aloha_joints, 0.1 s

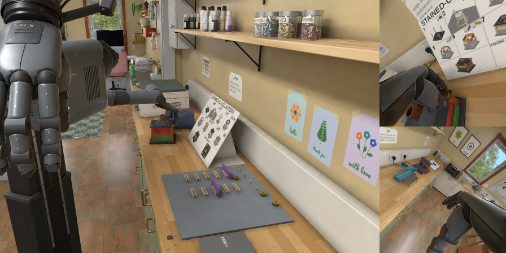R joints 61 114 -43 97 -100 91 -117, 477 -500 530, -1 0 -100, 50 -87 0, 96, tips 17 -13 122, 29 106 123, 6 107 125, -18 107 121. L joints -44 27 46 98 39 -49 16, 109 743 119, 0 1 -100, -50 -87 0, 14, tips 18 -32 124, 25 -63 125, 6 -61 124, -14 -43 56. Torso joints 848. Base. Camera 740 -762 660, -31 89 -32, 94 33 0
[-0.763, 0.469, 0.802, 1.703, 0.686, -0.858, 0.285, 0.15, 0.018, -0.032, 0.124, 0.025, -0.063, 0.125, 0.006, -0.061, 0.124, -0.014, -0.043, 0.056, 1.073, 1.989, -0.755, 1.700, -1.748, 1.584, -2.046, 1.00, 0.017, -0.013, 0.122, 0.029, 0.106, 0.123, 0.006, 0.107, 0.125, -0.018, 0.107, 0.121, 0.848, 0.000, 0.000, 0.000]

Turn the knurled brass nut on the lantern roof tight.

[-0.776, 0.486, 0.799, 1.697, 0.742, -0.846, 0.235, 0.00, 0.018, -0.060, 0.112, 0.024, -0.046, 0.119, 0.006, -0.049, 0.118, -0.013, -0.043, 0.056, 1.073, 1.984, -0.755, 1.696, -1.751, 1.584, -2.047, 1.00, 0.017, -0.013, 0.122, 0.029, 0.106, 0.124, 0.006, 0.107, 0.125, -0.018, 0.107, 0.121, 0.848, 0.000, 0.000, 0.000]
